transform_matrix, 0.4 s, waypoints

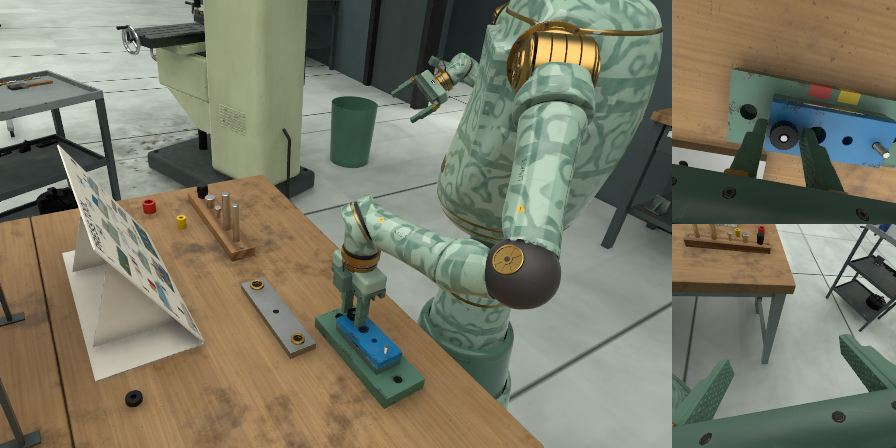R 272 -483 238, 74 36 -57, 62 -70 37, 110. L 269 312 68, -1 0 -100, -69 73 0, 35. Base. Camera 200 1022 699, 14 -84 -52, -97 -21 8
right matrix: 0.263 0.616 0.743 0.272 0.625 -0.696 0.355 -0.483 0.735 0.371 -0.567 0.238; gripper: 0.110
left matrix: -0.725 -0.688 -0.008 0.269 -0.688 0.725 -0.001 0.312 0.006 0.004 -1.000 0.068; gripper: 0.035
base: 0.000 0.000 0.000

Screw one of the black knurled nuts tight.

right matrix: 0.263 0.616 0.743 0.272 0.624 -0.696 0.356 -0.483 0.736 0.370 -0.567 0.237
left matrix: -0.474 -0.880 -0.008 0.269 -0.880 0.474 0.000 0.311 0.004 0.007 -1.000 0.068; gripper: 0.001
base: 0.000 0.000 -0.001
